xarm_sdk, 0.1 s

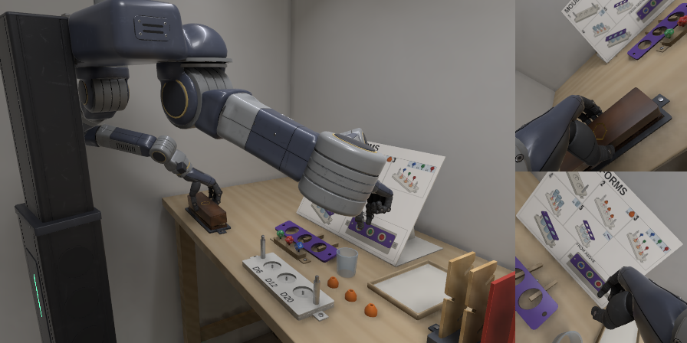R 478 -329 113, 0 0 -100, 100 0 0, 9, tips 15 30 124, 15 64 126, 6 43 74, -10 40 66, -22 39 59. L 368 192 49, 7 1 -100, -95 31 -6, 50, tips 15 -13 124, 21 -78 125, 4 -78 125, -13 -77 122, -27 -75 109. Base. Camera -291 -759 469, 66 70 -26, 73 -69 -1
right.set_servo_cartesian([477.6, -328.7, 112.6, -179.9, 0.0, 90.1])
right.set_gripper_position(80)
right.move_thumb(14.9, 29.6, 124.4)
right.move_index(15.4, 64.0, 125.7)
right.move_middle(6.2, 43.3, 74.0)
right.move_ring(-9.9, 40.1, 66.1)
right.move_little(-21.6, 38.8, 59.5)
left.set_servo_cartesian([367.7, 191.8, 48.8, -176.6, 1.6, -108.2])
left.set_gripper_position(442)
left.move_thumb(14.9, -12.9, 124.5)
left.move_index(20.7, -78.1, 125.0)
left.move_middle(3.6, -77.5, 125.2)
left.move_ring(-12.6, -76.6, 121.7)
left.move_little(-27.5, -75.1, 109.4)
base.move(0.0, 0.0, 0.0)

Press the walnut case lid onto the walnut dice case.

right.set_servo_cartesian([478.1, -328.5, 112.3, -179.8, -0.1, 90.1])
right.set_gripper_position(83)
right.move_thumb(14.7, 30.0, 124.4)
right.move_index(15.0, 63.7, 125.6)
right.move_middle(6.1, 43.4, 74.2)
right.move_ring(-9.9, 40.2, 65.6)
right.move_little(-21.2, 39.3, 59.2)
left.set_servo_cartesian([369.9, 191.9, 45.8, -179.4, 0.8, -108.3])
left.set_gripper_position(313)
left.move_thumb(15.2, -49.2, 115.4)
left.move_index(20.1, -58.9, 121.3)
left.move_middle(4.1, -67.3, 123.0)
left.move_ring(-12.6, -71.5, 120.9)
left.move_little(-27.4, -74.5, 109.4)
